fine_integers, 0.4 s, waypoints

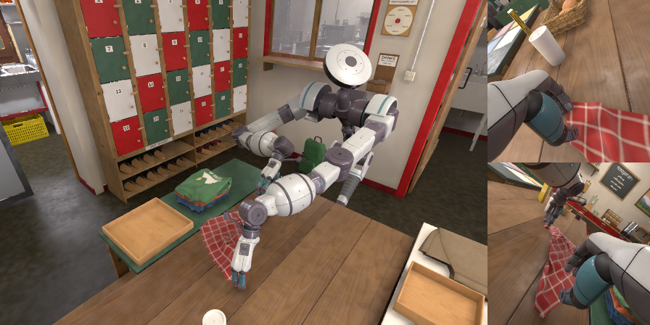R 685 -71 96, 26 1 -97, 96 7 26, 38, tips 21 29 153, 30 87 154, 6 87 155. L 1071 118 24, -12 -7 -99, -85 -51 14, 34, tips 21 -31 153, 30 -85 155, 6 -85 154. Base. Camera 1568 564 902, -64 -57 -51, -67 74 2
68464,-7146,9598,20028,21599,2797,3780,2139,2886,15319,2967,8692,15421,555,8719,15458,107137,11815,2442,26277,-14892,-1012,3418,2132,-3056,15315,2977,-8504,15475,600,-8524,15423,0,0,0

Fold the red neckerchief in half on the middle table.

68519,-7136,9517,20033,21605,2788,3796,2119,2810,15341,2928,8747,15446,558,8782,15507,107450,11992,1971,26433,-15323,-851,2548,2145,-3679,15265,2973,-7989,15442,602,-8122,15424,-1,2,3
